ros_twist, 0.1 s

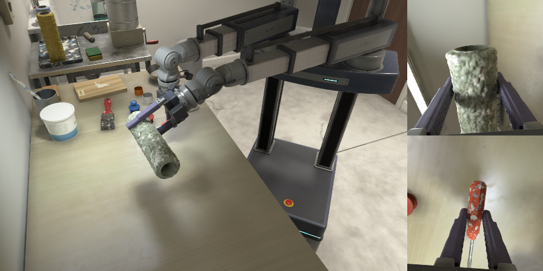R 522 -399 90, 0 0 -100, 50 87 0, 23. L 771 -356 231, 74 -54 -41, -29 29 -91, 61. Camera 1302 57 750, -72 -31 -63, -40 92 1

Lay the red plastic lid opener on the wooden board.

right_twist: {linear: {x: -0.004, y: 0.000, z: -0.019}, angular: {x: 0.00, y: 0.00, z: 0.00}}
right_gripper: {position: 0.000}
left_twist: {linear: {x: -0.006, y: 0.000, z: -0.027}, angular: {x: 0.00, y: 0.00, z: 0.00}}
left_gripper: {position: 0.051}
